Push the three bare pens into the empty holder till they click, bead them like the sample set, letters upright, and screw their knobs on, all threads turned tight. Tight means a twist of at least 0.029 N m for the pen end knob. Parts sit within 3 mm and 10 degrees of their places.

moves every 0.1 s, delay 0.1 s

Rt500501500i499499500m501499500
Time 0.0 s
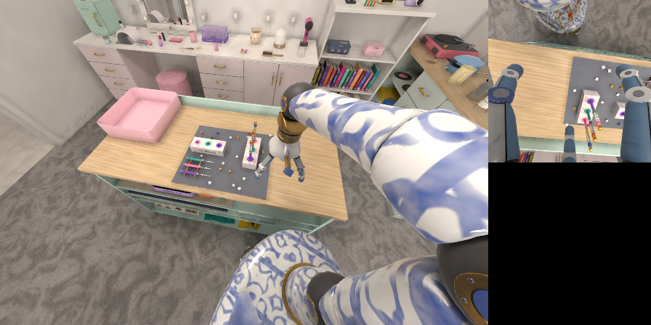C556 R526614323500600500416500555142t500418647i571541647m429541647e544529247

Ri496497501m504497501
Rt500520506i482490506m518490506
Rt500526507i482490505m518490505
Rt500526506i482490504m518490504
Rt500527503i482490502m518490502
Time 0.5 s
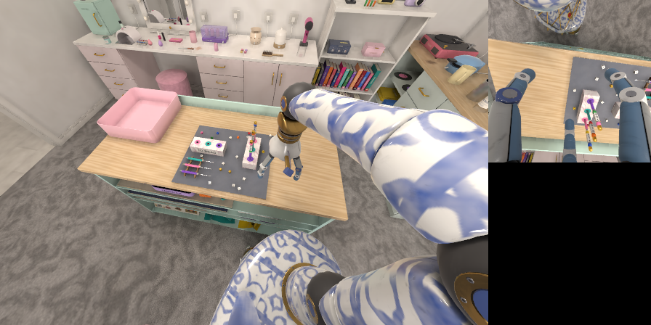C556 R526614323500600500416500555110t500438653i555532652m445532652e544529247

Rt500527501i483490501m518490501
Rt500525499i485491500m518490500
Rt500517497i489494498m518490498
Rt500512496i493496498m517490497
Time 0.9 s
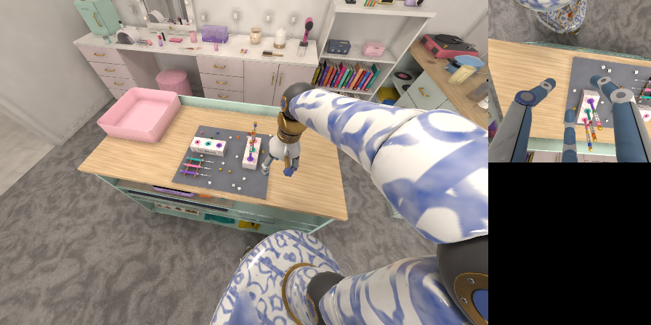C556 R526614323500600500416500555065t500466654i539522653m462522653e544529247

Rt500510495i494497498m517490496
Rt500510494i495497497m514492495
Rt500507496i495497497
Ri495497497
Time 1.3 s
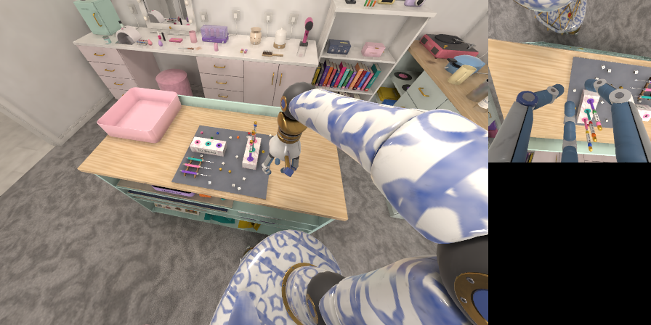C556 R526614323500600500416500555030t500483648i529517649m484510648e544529247

B500502501
B500507505
Ri499499499 B500513510
B500520515
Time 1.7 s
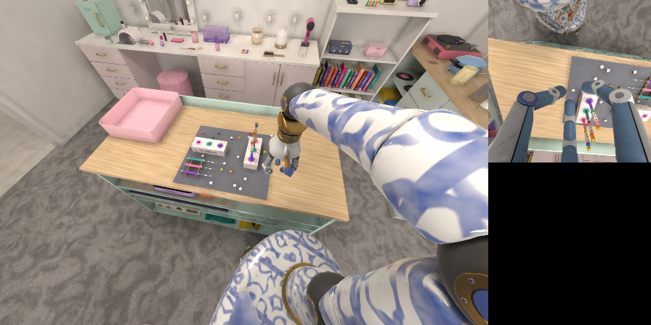C556 R526614323499600500416500555025t500485647i525515647m486508647e544529247

B500527519
B501533523
B501538527
B500542529
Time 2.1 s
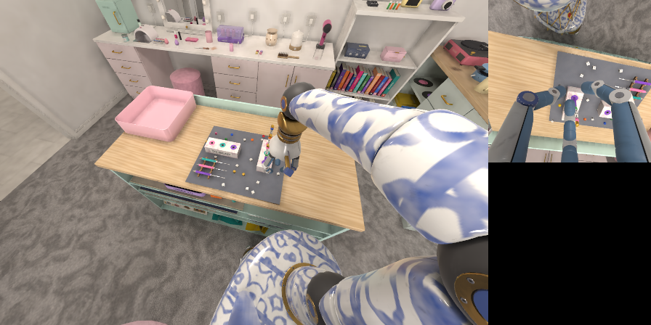C556 R526614323500600500416500555024t500485647i525514647m486508646e543529247

B499546532
B499550535
B500551537
B500551537
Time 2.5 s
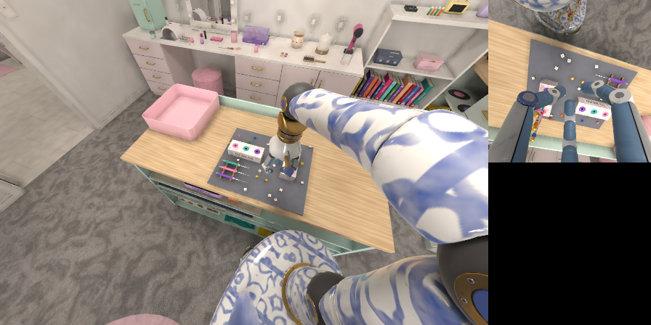C556 R526614323500600500416500555024t500485647i525514647m486508646e546529245

B500552537
B499551536
B500550535
B500547533
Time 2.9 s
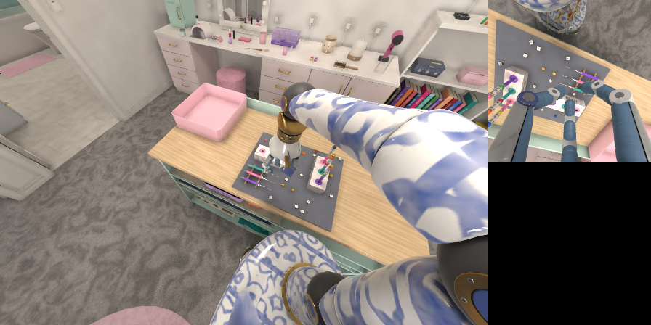C556 R526614323500600500416500555024t500485647i525514647m486508646e546529245

B500543530
B500539527
B500534524
B500528520
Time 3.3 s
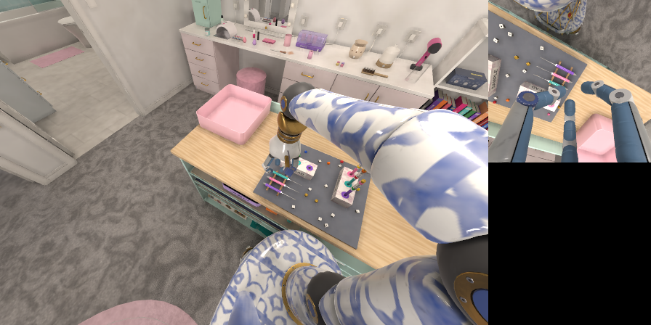C556 R526614323500600500416500555024t500485647i525514647m486508646e544529247

B500521515
B500515511
B500508506
hold
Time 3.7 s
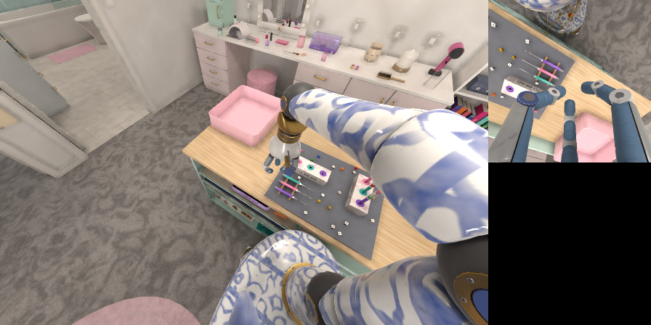C556 R526614323500600500416500555024t500485647i525514647m486508646e544529247

hold
hold
hold
R502505500501498501500
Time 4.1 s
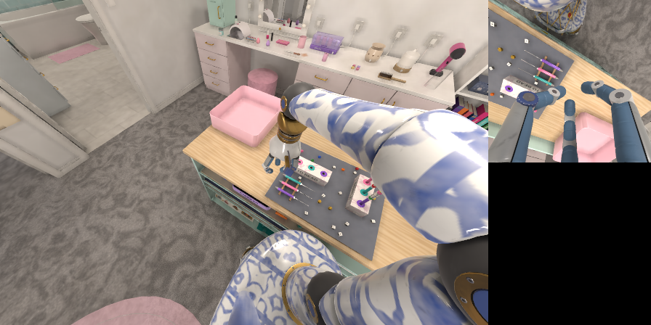C556 R526614323500600500416500555024t500485647i525514647m486508646e544529247

R506511500502497502500
R510519500503494504500
R514526501505491505500
R518535501507488507500
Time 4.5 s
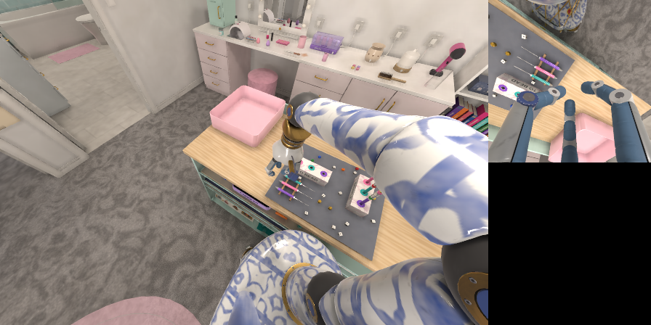C556 R528620323495600503413495549024t500485647i525514647m486508646e544529247

R522542501508487508500
R524545501509486509500
R523545502510486509500
R523545501510486508500
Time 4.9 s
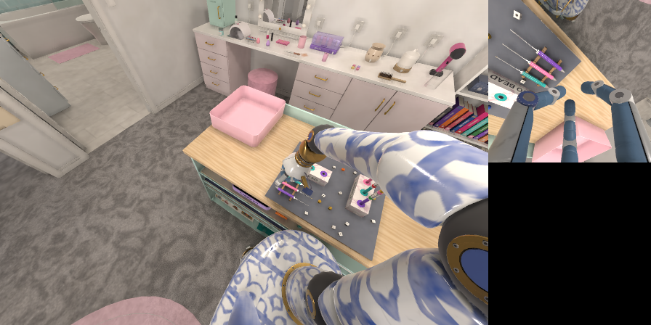C556 R537638324482598512407479530024t500485647i525514647m486508646e546529250

R523544501510486507500
R521539501510488505500
R517532501508490504500
R512523500506493503500
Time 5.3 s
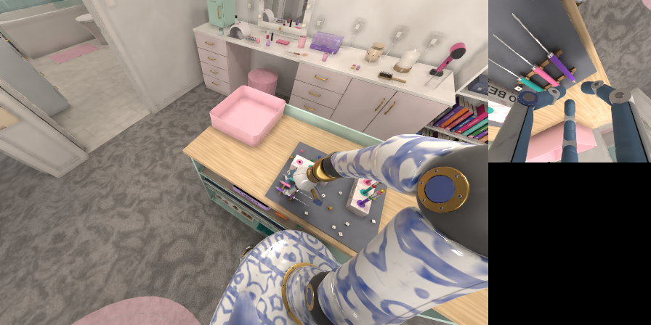C556 R545655325469593521406467510024t500485647i525514647m486508646e552532262

R507515500504495502500
R503507500
R501502500
hold
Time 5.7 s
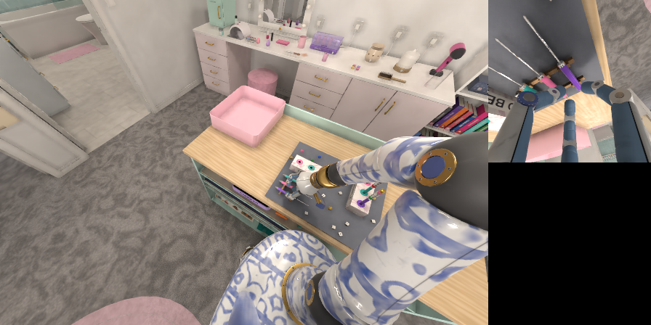C556 R548661326465591523407464502024t500485647i525514647m486508646e558535269

hold
hold
R499504500
R499509500500500501500
R499515501
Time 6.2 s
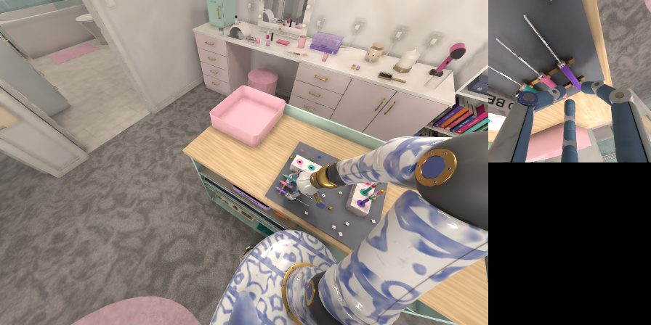C556 R548662326466591524407464502024t500485647i525514647m486508646e558536269

R499519501500501500500
R499518500
R499515499
R500510500
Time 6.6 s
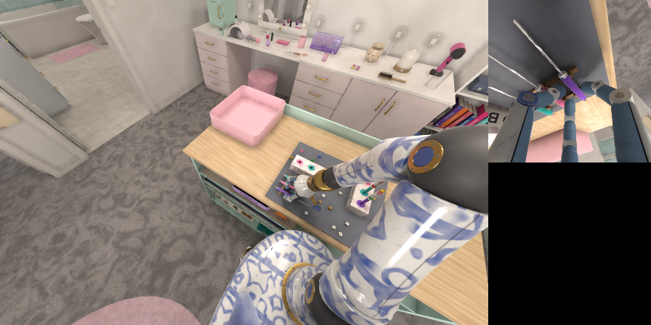C556 R548669326465591524407463503024t500485647i525514647m486508646e562539275

R500506500
Rt500496502
Rt500491504
Rt500487505
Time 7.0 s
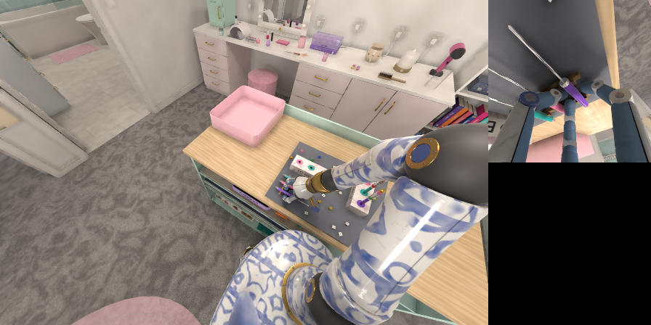C556 R548671326465591524407464503021t500489645i525514647m486508646e563541277

Rt500484506
Rt500500501i498499500m502499500
Rt500503501i496498500m504497500
Ri496498500
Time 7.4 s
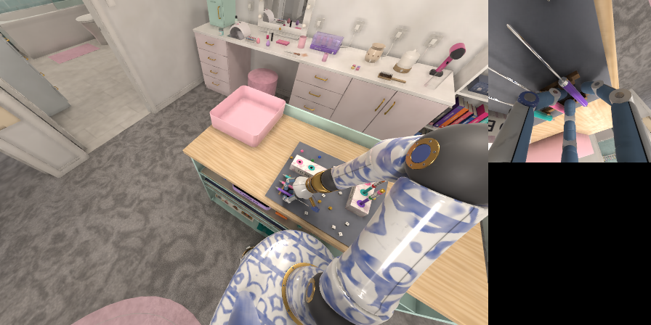C556 R547671326466591524407464503022t500487646i525514647m487508646e563540277

Rt500502501i496498500m504497500
Rt500502501i496498500m504498500
Rt500503501i496498500m504498500
Rt500503501i496498500m505498500
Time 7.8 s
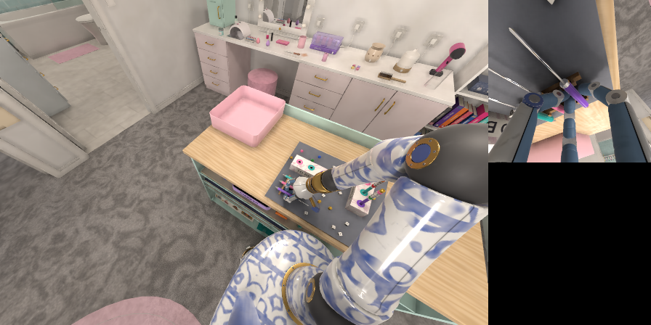C556 R548671326466591524407464503011t500492646i520512647m491505647e564541277

Rt500500501i499499499m502499499
Rt500502498i494497497m506496496
Rt500505496i490494495m510493493
Rt500508495i487493494m512492491
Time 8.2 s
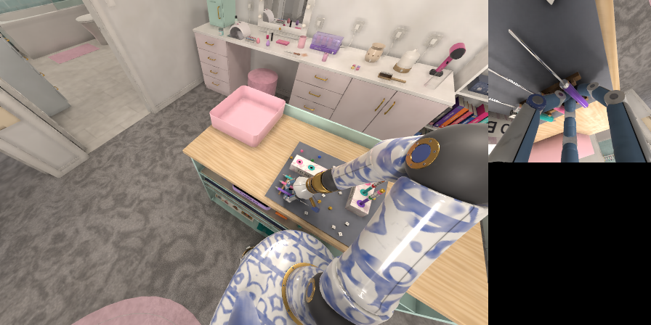C556 R548671326466591524407464503008t500494646i519511647m493505647e564541277

Rt500506497i490494496m510494494
Rt500504498i492496497m508495495
hold
hold
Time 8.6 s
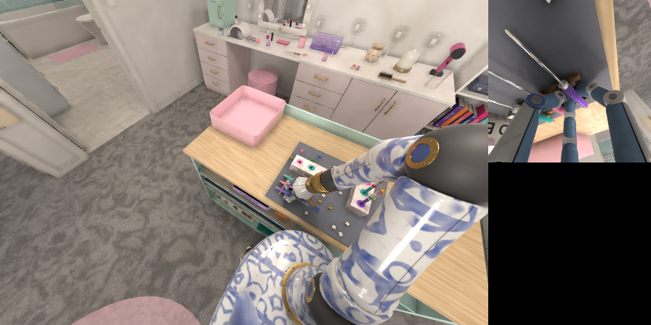C556 R547672326465591524407464503006t500494645i517510646m493504646e564541277

R500497500
R500493500
R501488501500500499500
R502485502500499497500
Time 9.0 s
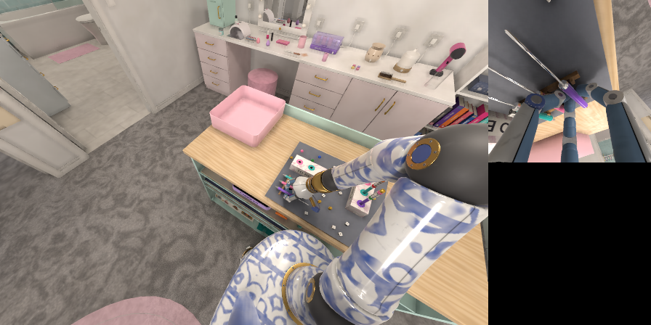C556 R547671326465591524407464503006t500494645i517510646m493504646e563540276

R506482503500498493500
R508482505500497490500
R511483507501496485500
R514485509501495481500
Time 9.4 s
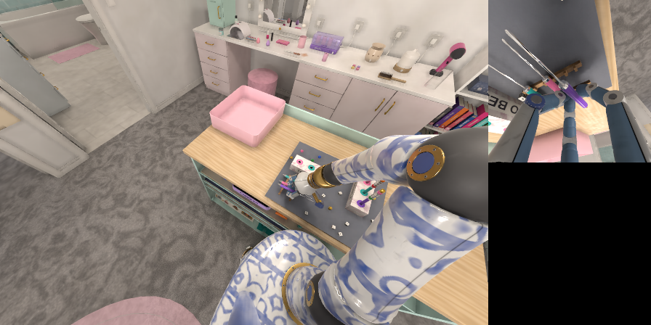C556 R550663327473593523404472501006t500494645i517510646m493504646e556536270

R516486510500494480500t500506497i491495496m510494494
R517487511500494479500t500507496i490495495m511494493
R517487510499494478500t500508496i489494494m512493492
R516487510498494478500
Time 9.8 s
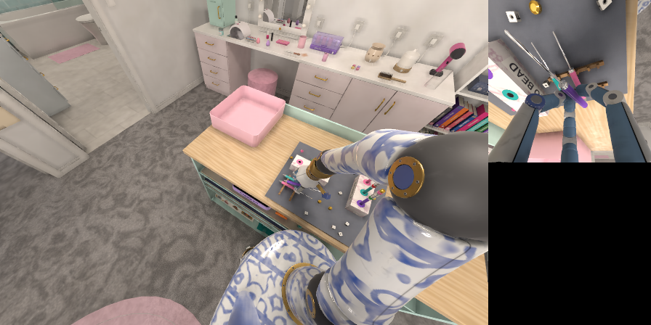C556 R556658330494597523400496493006t500494645i517509646m493504646e546534266

R516488510497494479500i489494495
R517489511496494478500e467506507
R517488510496494478500e465509509
R517488511495494478500e466511509
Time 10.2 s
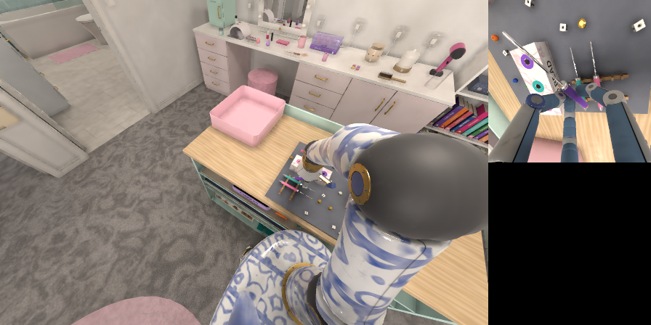C556 R565653335525595520406528483006t500495645i517509646m494504646e535535267

R518488510494495478500e469513511
R518489510494495478500e468515513
R517488510493496478500
R517488510493496478500
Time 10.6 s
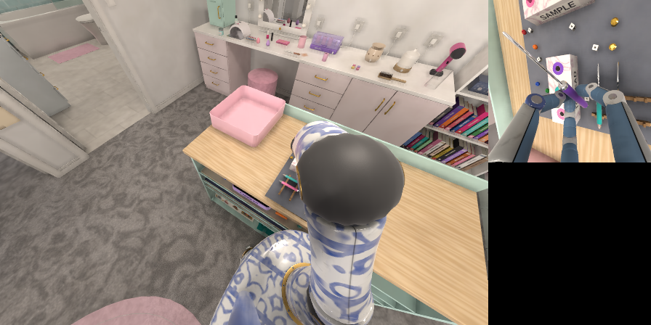C556 R573647339551585516420553473006t500495645i517509646m494504646e523539271

R517489511492496479500
R517489510491497479500
R517489510491498480500
R517489510491498480500
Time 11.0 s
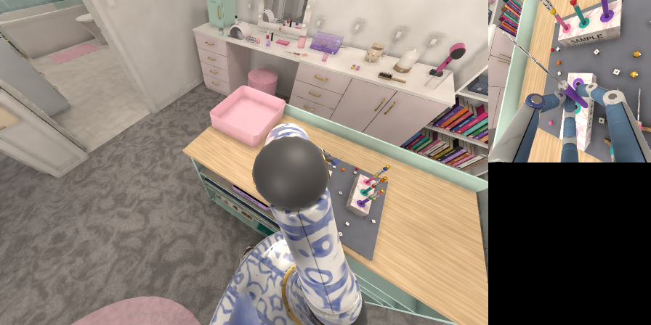C556 R581642343573567511441571461006t500495645i517509646m494504646e511548278

R516490508492498482500
R513492507493498485500
R508495505495499490500t500506497i491495496m510494494
R506497503496500493500t500504498i493496497m508495495
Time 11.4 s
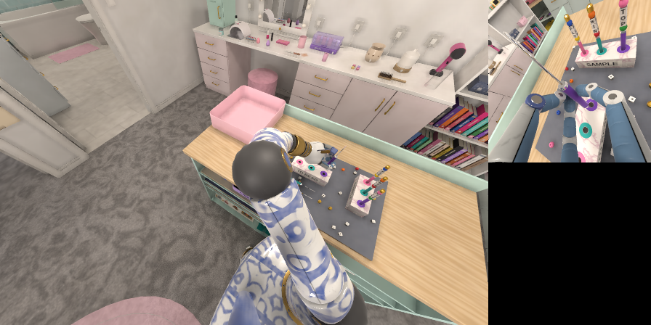C556 R587638347587550506459578452006t500495645i517509646m494504646e504557285

R503498502498500496500
hold
hold
hold
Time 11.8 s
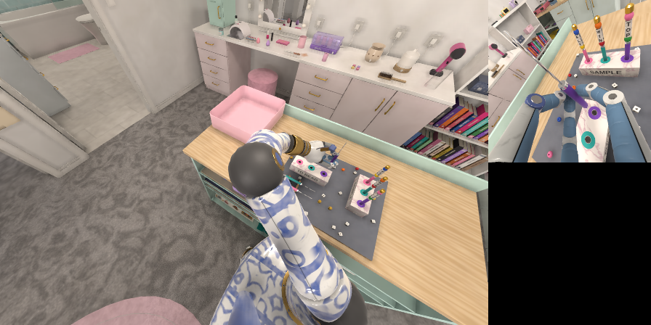C556 R589636348591542504466579448006t500494646i517509646m493504646e503561287

R501504499t500509495i486493493m514492491
R501508499t500516490i479489487m521487484
R501515498501500501500t500517489i477488486m523487482e493510504
R501520498502500501500e492514506
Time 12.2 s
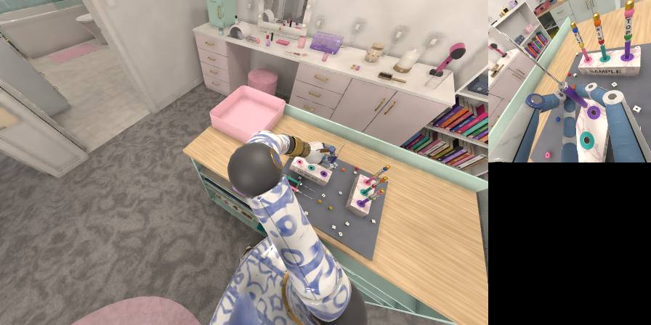C556 R589638348591542505466579448004t500495645i516509645m494504646e503562288

R501521498
R501520499
R501517499
R500515500
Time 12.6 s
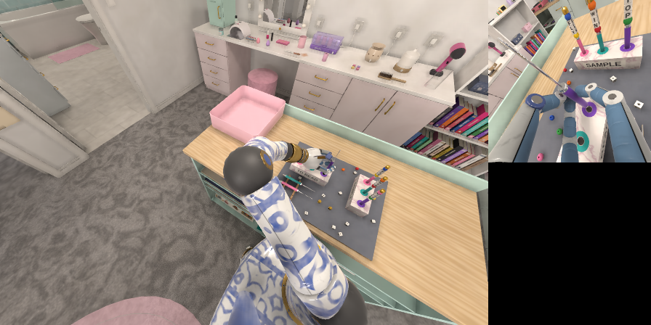C556 R590647347590542505466579450004t500496645i516509645m494504646e500567291

R500514500
R500515500
R500515500
R500514500
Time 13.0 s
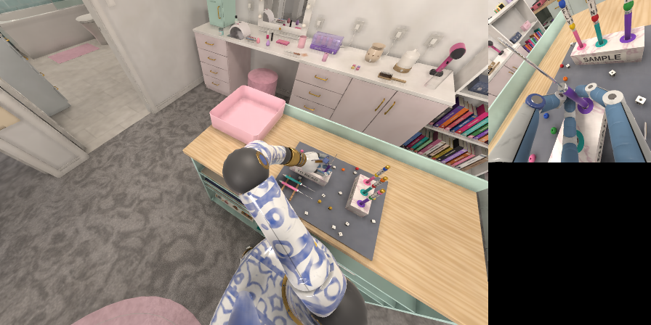C556 R590653347590542505466579450004t500496645i516509645m494504646e499572293

R500512500501499501500
R500510500
R500509499500500500500
R500508500
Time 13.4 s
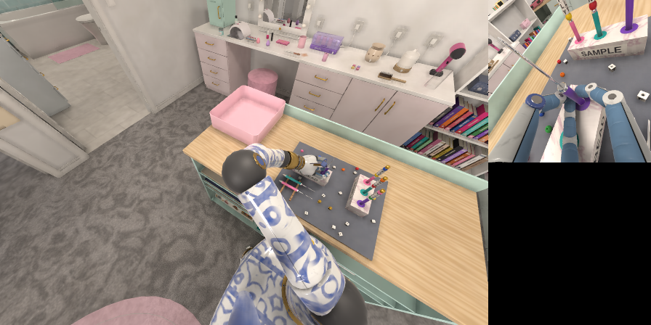C556 R590658347590543506466579450004t500496645i516509645m494504646e498576295

R499508500t500518488i475487484m525485479
R500509500t500521486i472487482m528485477
R500510501t500524483i470486478m530484473
R500510501
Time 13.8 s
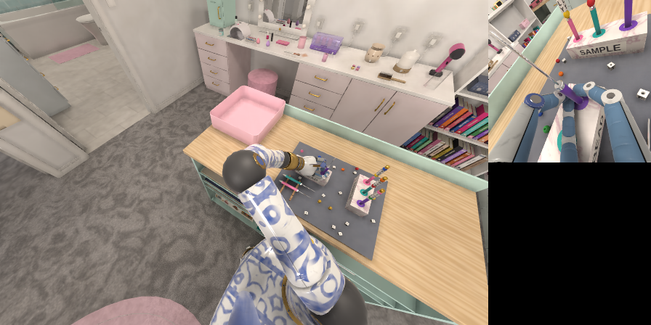C556 R590660347590543506465580450004t500494645i516505645m494501645e498577296

hold
hold
hold
R500507501t500521487i475492485m524489480
R500505501t500516491i482496491m518493487
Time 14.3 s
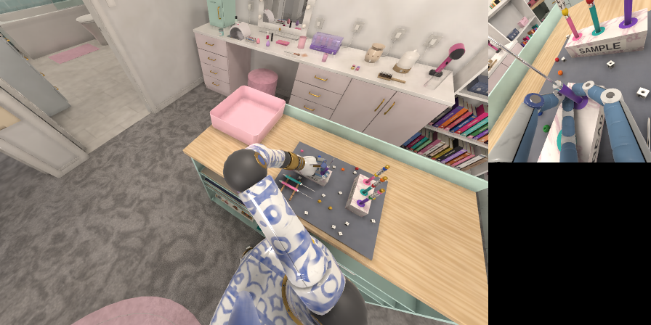C556 R590660347589545506464579451004t500493646i516503644m495500645e499576297

R500502501t500512494i486498494m514495491
R500499501t500510495i489500496m511497493
R500497501t500508496i491500497m509497494
R500496501t500506497i493500498m508497496
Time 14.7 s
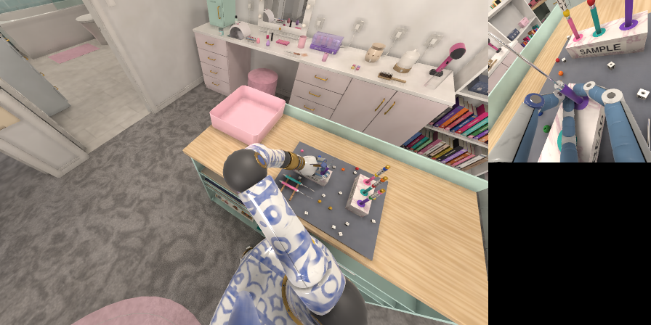C556 R590659347590544506464579450005t500493646i517505645m494501646e498576296

R500496500t500505498i494499498m507497496
R499496500t500502499i498499499m504499498
Ri498499499
R500499500
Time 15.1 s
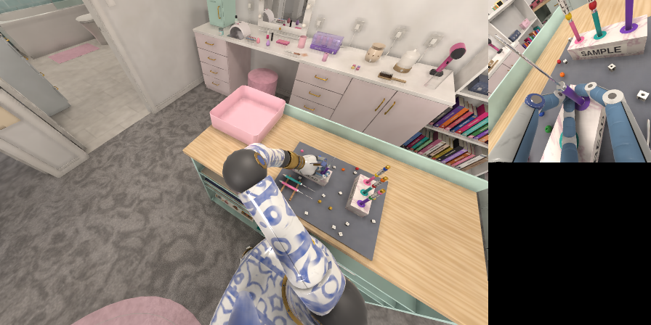C556 R590658347590543506465579450007t500493646i517508646m493503646e498575295

hold
hold
Rt500505498i494497498m508496496
R500499499t500506497i493496497m509496495
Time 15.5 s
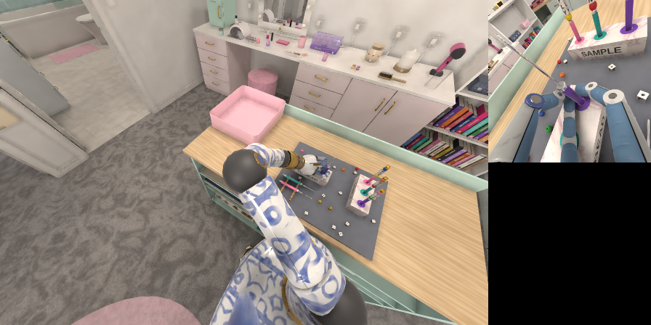C556 R590658347590543506466579450007t500493646i518508646m493503646e498575295

R500496499
R500493500i493496497
R501488500
R501483500e501489493
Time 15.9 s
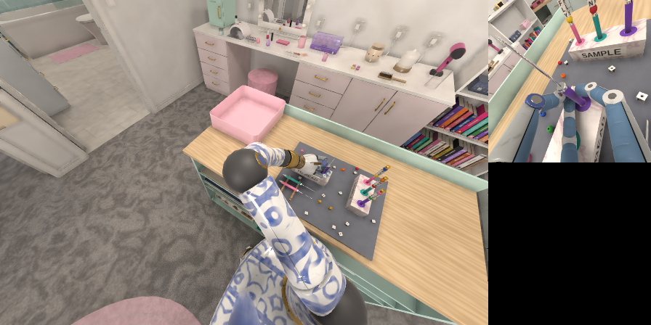C556 R590656347590543506466579450006t500494646i517508646m493503646e498574295

R500478499e501486491
R500476500
R500475500
R500476500
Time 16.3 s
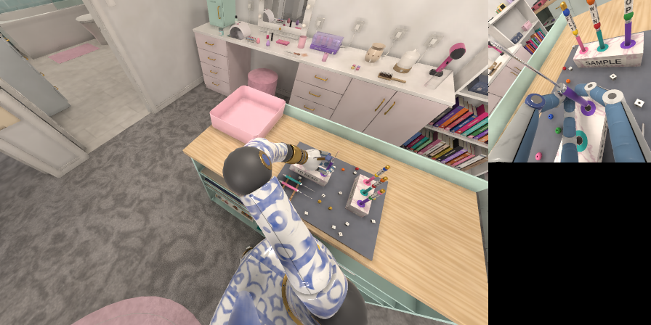C556 R590647347590543506465579450006t500494646i517507646m493504646e499568291

R500478500
R501480500
R501485500
R500490500
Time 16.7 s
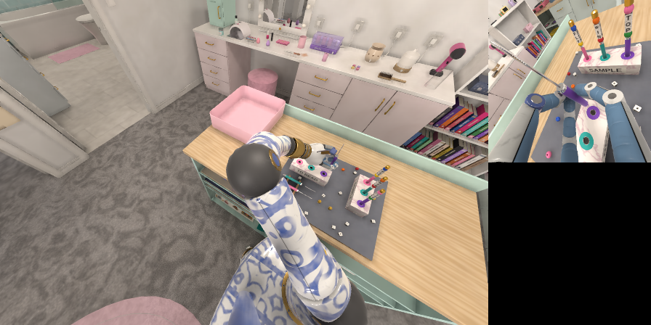C556 R590638347590543506465579450006t500494646i517507646m493504646e502561287

hold
hold
hold
R500504500501500501500t500510494i487493493m514492490
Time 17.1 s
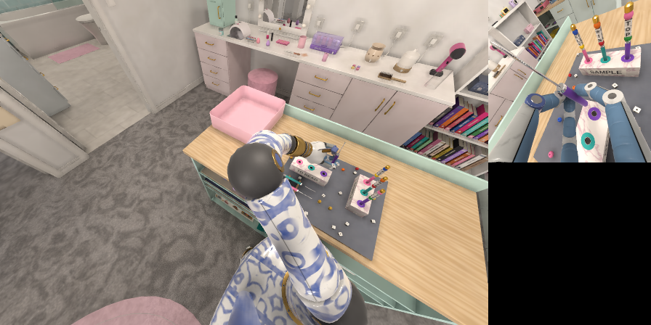C556 R590636347590543506466579450006t500494646i517507646m493504646e503560286

R500509499501500502500t500516490i479489488m522488484
R501517499502500503500t500517489i478488486m523487482
R501522500503500504500
R501523500503500504500i479489487
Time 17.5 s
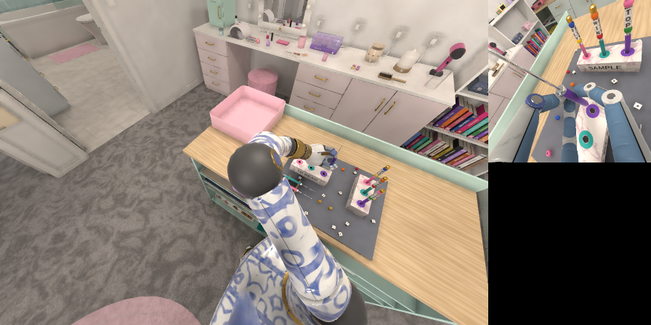C556 R590641347589545507463579452003t500495645i516506645m494504646e503561287

R500521500502500503500
R500518500501500502500e495512506
R500516500
R500516500i480488487
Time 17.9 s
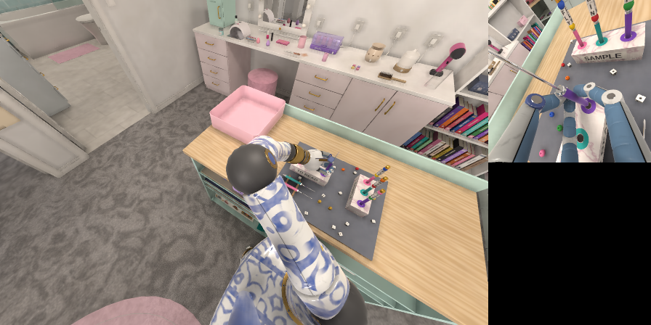C556 R590650347587548508460579454003t500495645i516506645m494504645e501565290

R500516500
R500515500
R500514499
R500512499
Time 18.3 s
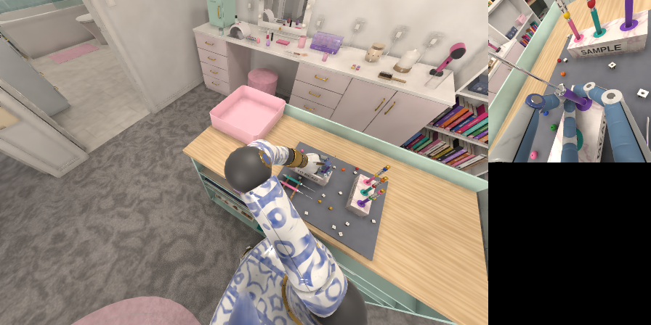C556 R590656347587548508460579454003t500495645i516506645m494504645e500571293

R500510500
R500509500t500517489i478488486m524486481
R499509500t500520487i475487483m527485478
R499510500t500523484i472488481m529485475
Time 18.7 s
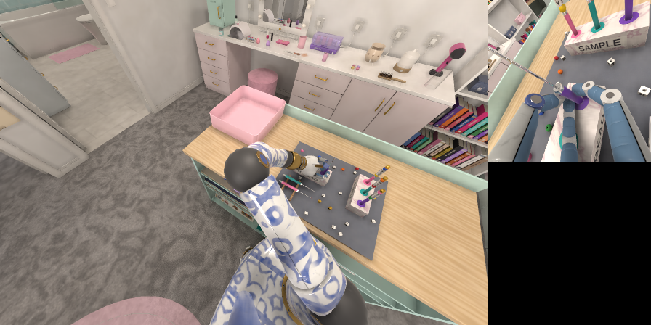C556 R590660347587548508460579454003t500494645i516502644m494502645e499574295

R499511501t500525483i471490480m530485474
R500511501t500526482i470492480
R500511501
R500511501
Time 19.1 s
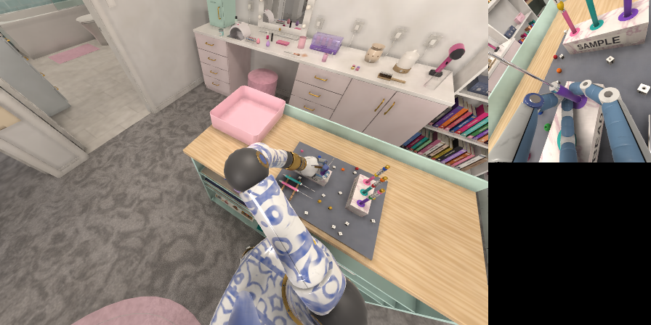C556 R590661347587549508460579455004t500491646i516498643m495498645e499575296

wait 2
R500508502t500523486i476498487m524492481
R500506502t500518490i482501493m518495488
R500504501t500514493i486504496m514497492
R500501501t500512494i489505497m511499493
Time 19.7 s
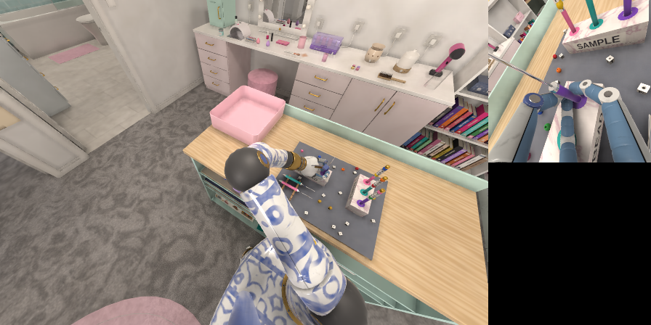C556 R590661347587549508459579455005t500491647i516498643m495498645e499574296

R500499501t500510495i491506498m509500495
R500498501t500508497i493505499m507500496
R500497501t500506498i495503499m506499497
Ri496502499m505498497
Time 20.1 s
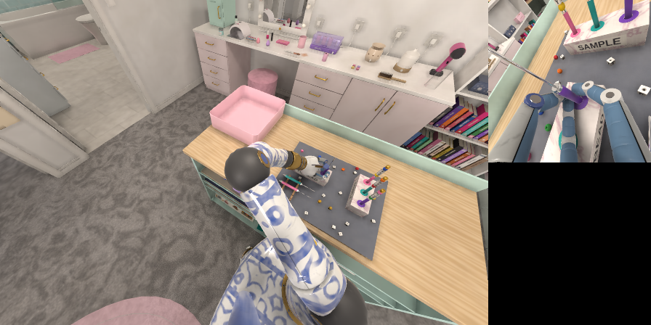C556 R590660347587549508460579454005t500492646i516503645m494501646e499573295

R499498500t500504498m506498497
Ri497501499m505498497
Rt500503498i497501499m505498498
hold
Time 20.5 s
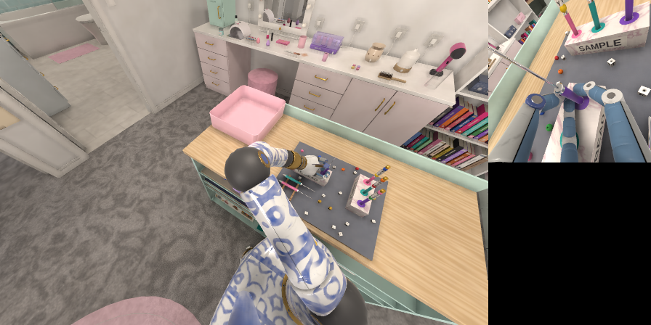C556 R590659347587549508460579454005t500493647i517505645m493503646e499573295

Rt500499500i501501500m499501500
hold
Rt500499500i501500500
Rt500499500i501500500m499501500
